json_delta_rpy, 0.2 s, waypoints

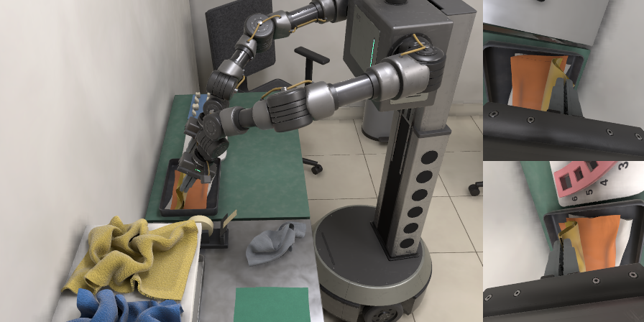R 712 -24 99, 51 -8 -86, -85 13 -51, 3. L 741 165 99, 50 -9 -86, 85 -13 51, 2. Base. Camera 673 1298 1096, -8 -77 -63, -99 14 -5

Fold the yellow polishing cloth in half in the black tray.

{"right": {"position": {"x": -31.9, "y": 4.7, "z": -30.1}, "rotation": {"roll": -0.3, "pitch": -2.1, "yaw": 0.0}, "grip": 0.00}, "left": {"position": {"x": -32.6, "y": 5.9, "z": -30.3}, "rotation": {"roll": 0.8, "pitch": 2.4, "yaw": -0.1}, "grip": 0.00}, "base": {"forward": 0.0, "left": 0.0, "turn_left": 0.1}}
